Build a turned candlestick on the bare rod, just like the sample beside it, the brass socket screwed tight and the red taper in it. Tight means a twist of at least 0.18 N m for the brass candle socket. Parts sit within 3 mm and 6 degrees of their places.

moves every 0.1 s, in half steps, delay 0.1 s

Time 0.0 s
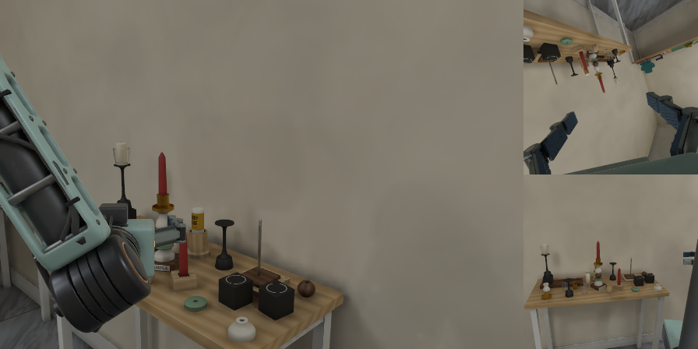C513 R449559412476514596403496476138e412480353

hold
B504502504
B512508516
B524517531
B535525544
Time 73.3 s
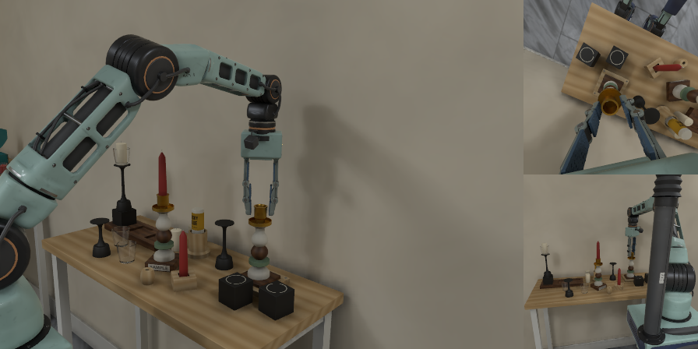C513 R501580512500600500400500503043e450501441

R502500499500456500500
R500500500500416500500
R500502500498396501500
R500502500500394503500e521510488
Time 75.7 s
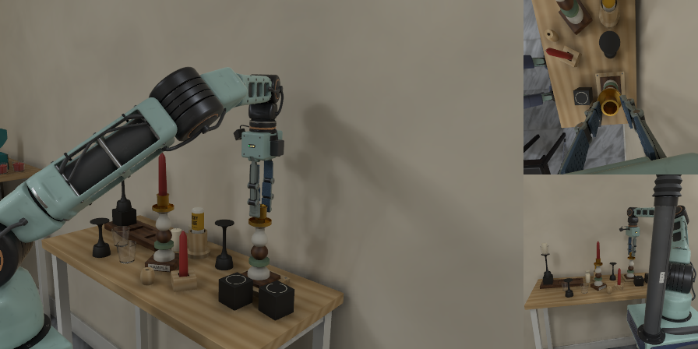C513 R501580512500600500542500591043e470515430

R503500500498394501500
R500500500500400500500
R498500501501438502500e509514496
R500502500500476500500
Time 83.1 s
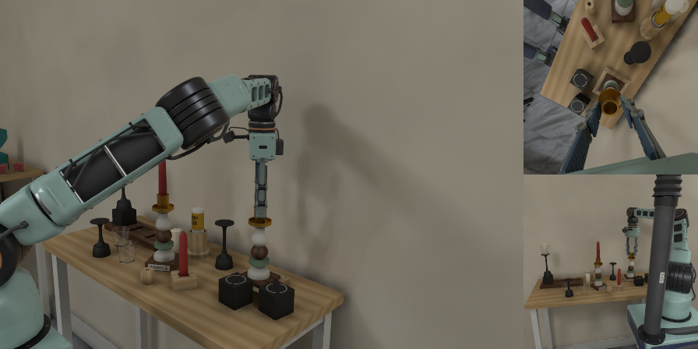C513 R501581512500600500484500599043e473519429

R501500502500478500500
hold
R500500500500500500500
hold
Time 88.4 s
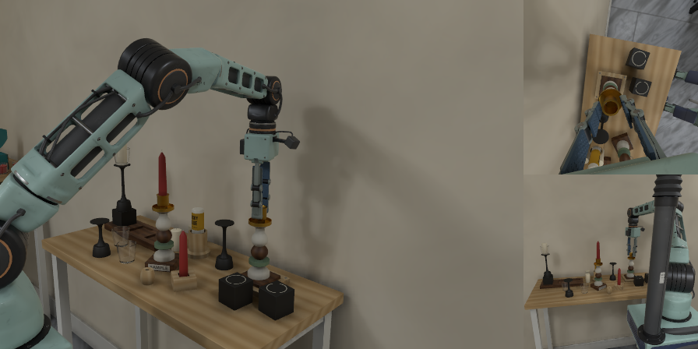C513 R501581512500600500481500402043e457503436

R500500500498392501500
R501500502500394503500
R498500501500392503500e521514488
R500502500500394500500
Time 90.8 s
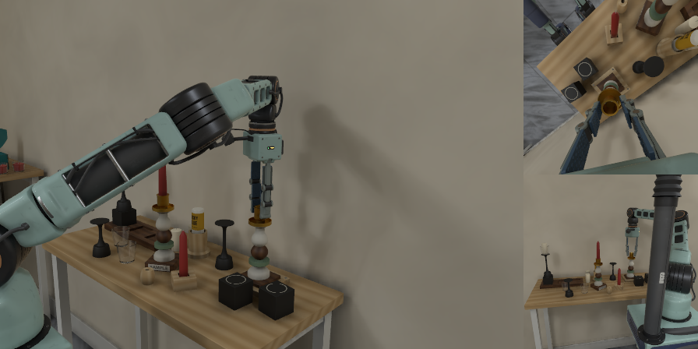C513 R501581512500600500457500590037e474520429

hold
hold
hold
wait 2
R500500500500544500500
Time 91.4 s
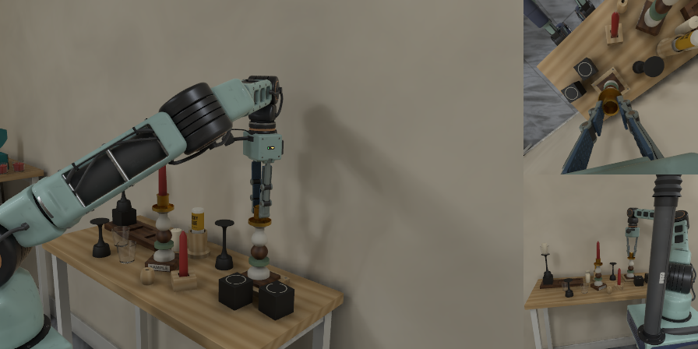C513 R501581512500600500457500590030e474520429

R500500500500588500500e490486502
R498500501499606498500
R498500501499606498500
R500500500500608497500e486482505
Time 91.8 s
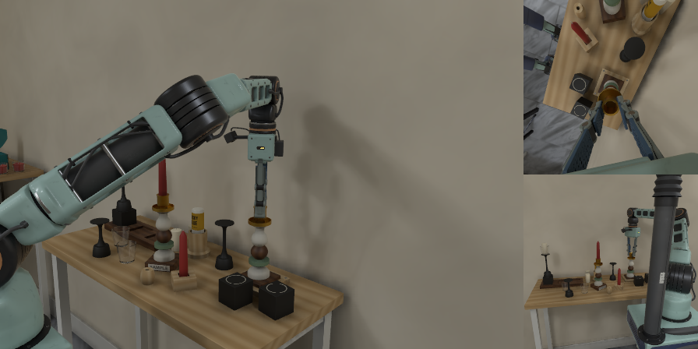C513 R501581512500600500517500598030e472518429

R500500500500606497500
R500500500500606500500
R500500500500608500500e485484506
R500500500502608499500
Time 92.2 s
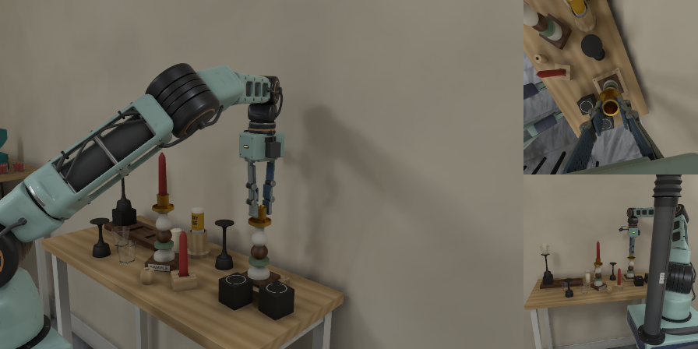C513 R501581512500600500583501556030e469514430

R498500501500606497500
R500500503499606498500e484486509
R501500502499606498500
R502502499500606497500
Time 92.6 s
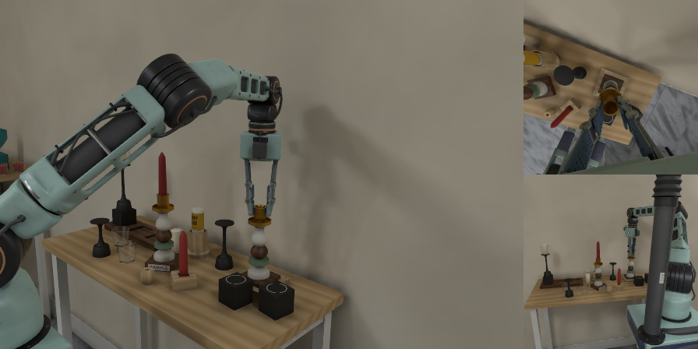C513 R501581512499600500598500481030e465510432

R500502500500608497500
R500500500499608498500e484488509
R500500500499608498500
R500500500499608498500
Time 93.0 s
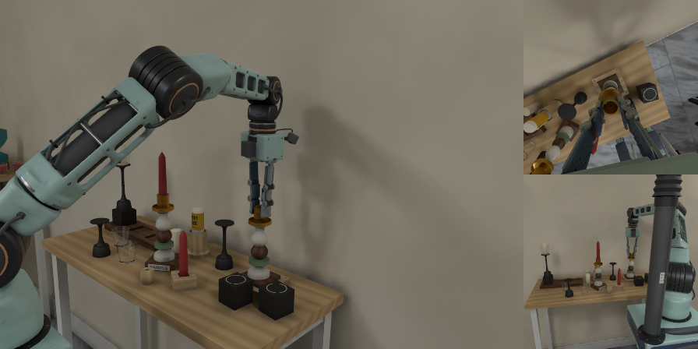C513 R501581512499600500555500416030e462507434

R500500500499608498500
R500500500499608498500e484490512
R500500500499606498500
R500500497499606498500
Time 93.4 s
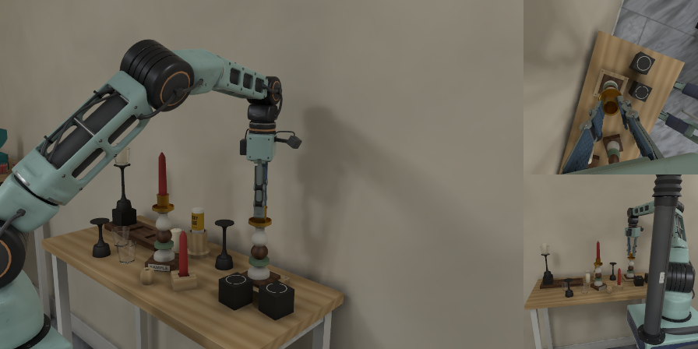C513 R501581512500600500477500403030e458504436

R500500500499608498500
R500500500499608498500e485494513
R500500500499608498500
R499500498499606498500
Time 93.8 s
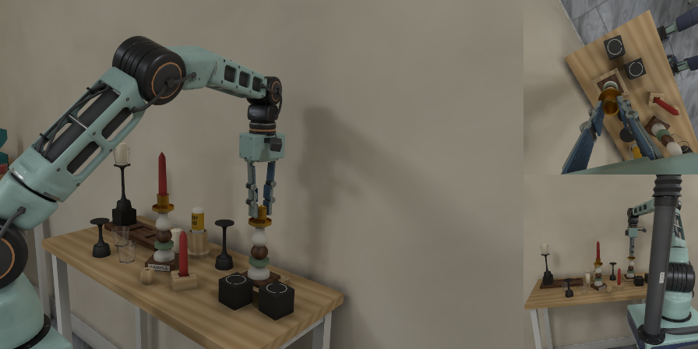C513 R501581512500600500415500448030e454502438

R499500498499600498500
R499500498499562498500
R500500500499522498513
hold
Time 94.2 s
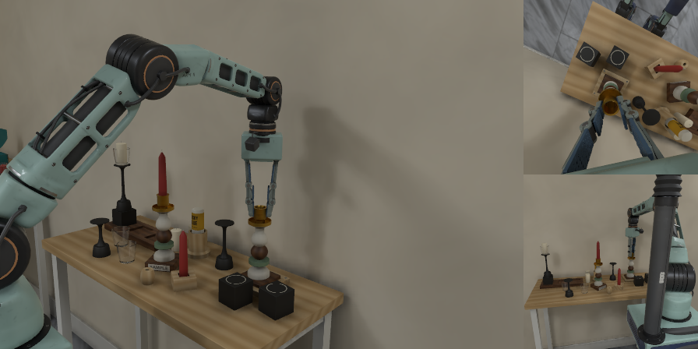C513 R501581512500600500400500503030e450501441

hold
hold
hold
hold
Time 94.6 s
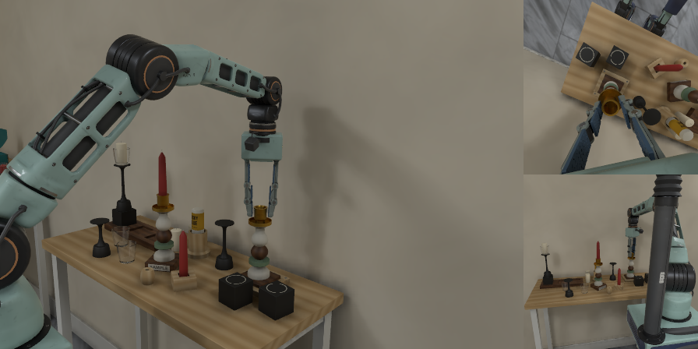C513 R501581512500600500400500503043e450501441

R500500500500492500500
R500500500500454500500e513506491
R500500500501412502500
R502500499500392503500
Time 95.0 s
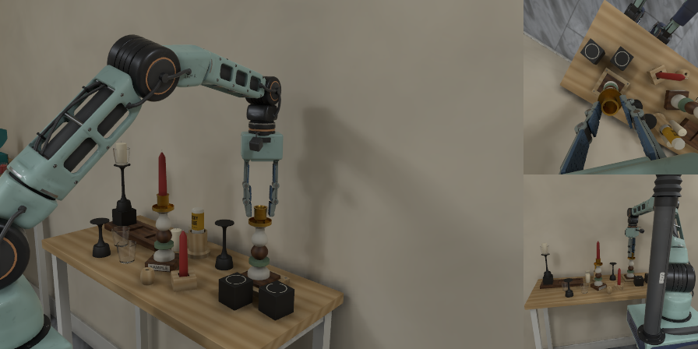C513 R501581512500600500402500480043e451501440

R500500500498390501500
R498502501500390500500
R500500500501388502500e521510485
R500500500500388503500
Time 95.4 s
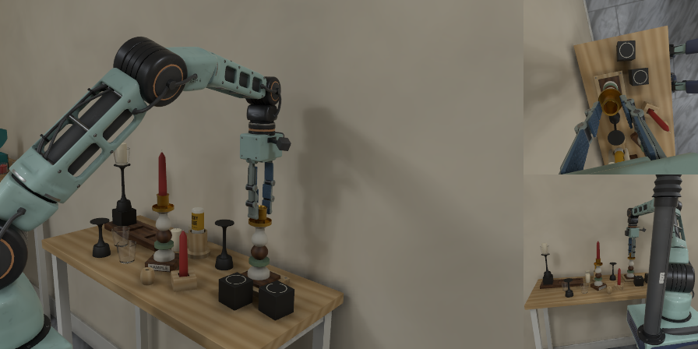C513 R501581512500600500448500414043e454502438

R502500499498388501500
R500500500500388500500e521512488
R500500500500388503500
R500502500500388503500
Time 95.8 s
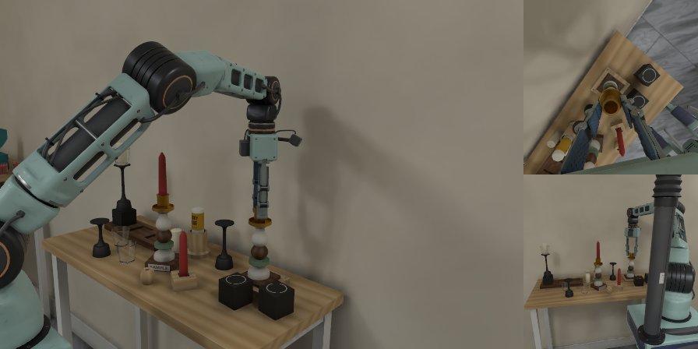C513 R501581512500600500528500404043e459505435

R498500501500388500500
R500500500500390500500e522516489
R502500499498390501500
R501502502500388503500
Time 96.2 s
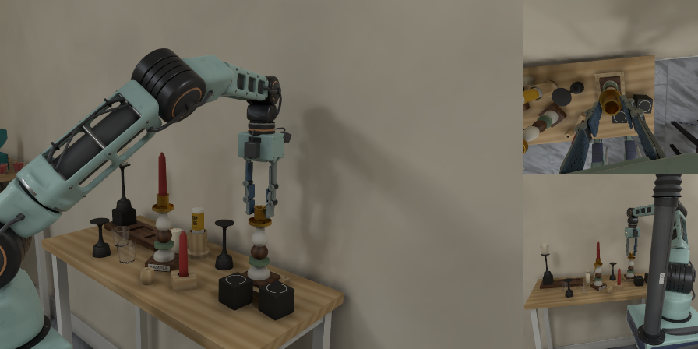C513 R501581512500600500590500456043e463508433

R498500501498388501500
R500500500498390501500e521520492
R500500500500390503500
R502500499501388502500
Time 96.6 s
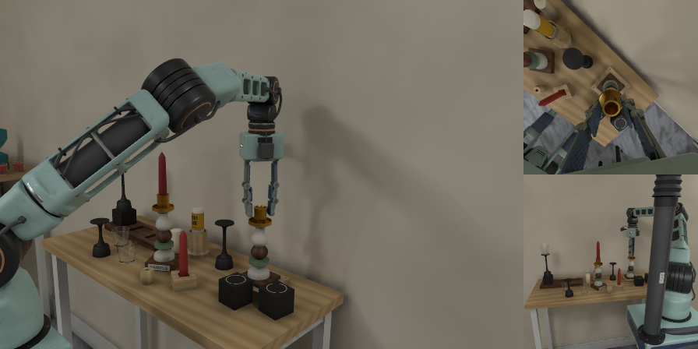C513 R501581512500600499593500537043e467512431

R498500501500388500500
R498500501498388501500e517522496
R501500502498390501500
R502500499498388501500
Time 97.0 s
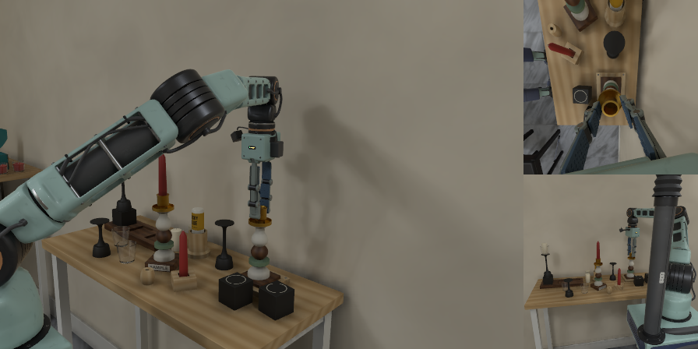C513 R501581512500600500535501594043e471516430

R498500501501388502500e517522496
R500502500501388502500
R502502499498398501500
R500498500500434500500
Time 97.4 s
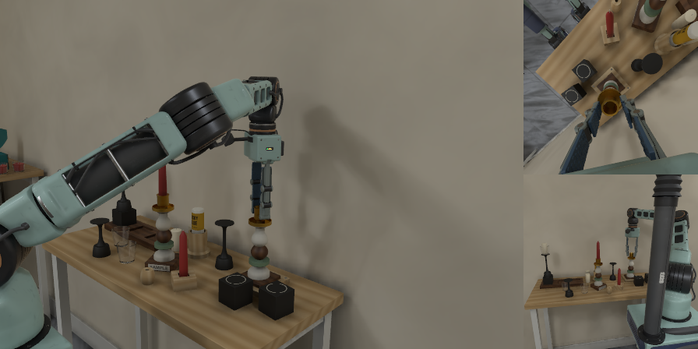C513 R501582512500600500455500589043e474520429

R498500501500474500500
R500500500
hold
hold
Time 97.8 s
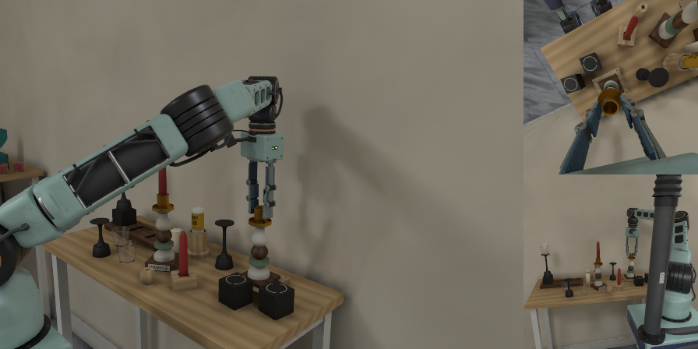C513 R501581512500600500438500578043e475521429

R500500500500502500460
R500500500500502500460
R500500500500500500460
R500500500500500500463e504506499
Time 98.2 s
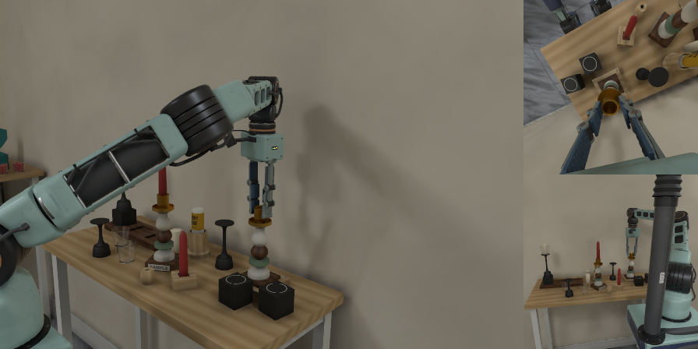C513 R501581512500600500438500579032e475521429

hold
hold
hold
hold
R500500500500544500500
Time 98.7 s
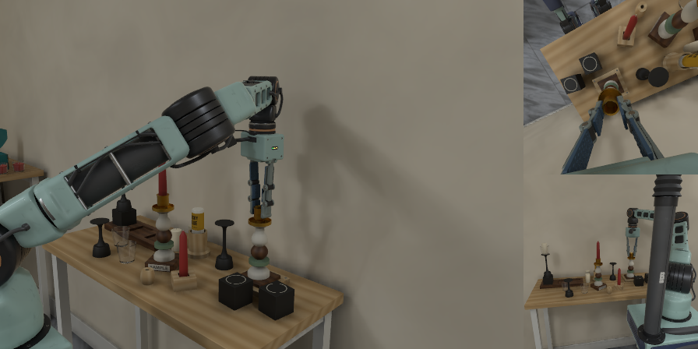C513 R501581512500600500438500579030e475522429

R500500500500590500500
R498500501500606497500e487482502
R498500501500608497500
R500500500500610500500
